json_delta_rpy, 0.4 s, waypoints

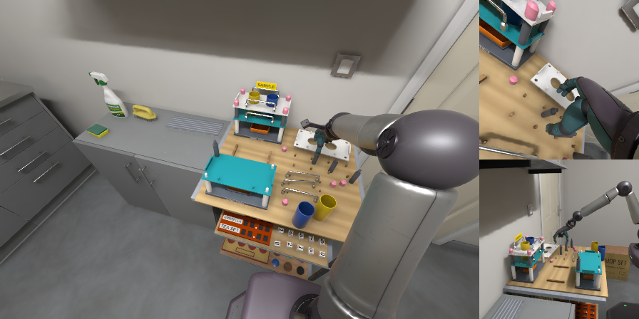R 659 23 958, 3 0 -100, 100 0 3, 73, tips 15 3 124, 24 91 125, 7 90 125, -10 40 66, -22 39 60. Base. Camera 18 176 1517, 64 19 -75, 28 -96 0

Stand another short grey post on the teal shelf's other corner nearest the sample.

{"arm": {"position": {"x": 6.7, "y": -16.1, "z": -14.5}, "rotation": {"roll": 0.0, "pitch": -0.2, "yaw": -0.1}, "thumb": {"thumb_x": 0.2, "thumb_y": -0.8, "thumb_z": 0.2}, "index": {"index_x": 0.1, "index_y": 0.7, "index_z": -0.4}, "ring": {"ring_x": 0.0, "ring_y": -0.1, "ring_z": -0.1}, "little": {"little_x": 0.1, "little_y": -0.6, "little_z": -0.4}}}
